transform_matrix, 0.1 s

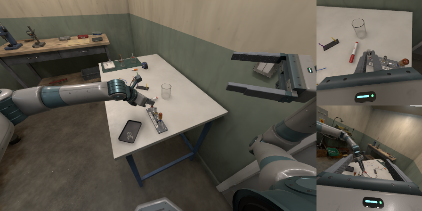R 399 -320 396, 62 78 -7, 76 -58 28, 128. L 641 -92 103, 40 -58 -71, -82 -57 0, 19. Camera 135 -20 555, 71 -16 -69, -23 -97 0
right matrix: -0.180 0.765 0.619 0.399 0.227 -0.580 0.783 -0.320 0.957 0.281 -0.070 0.396; gripper: 0.128
left matrix: 0.405 -0.821 0.403 0.641 -0.584 -0.572 -0.576 -0.092 0.703 -0.002 -0.711 0.103; gripper: 0.019

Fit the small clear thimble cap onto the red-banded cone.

right matrix: -0.180 0.765 0.619 0.400 0.228 -0.579 0.783 -0.320 0.957 0.282 -0.070 0.396
left matrix: 0.405 -0.820 0.404 0.641 -0.584 -0.572 -0.576 -0.093 0.704 -0.002 -0.711 0.095; gripper: 0.000
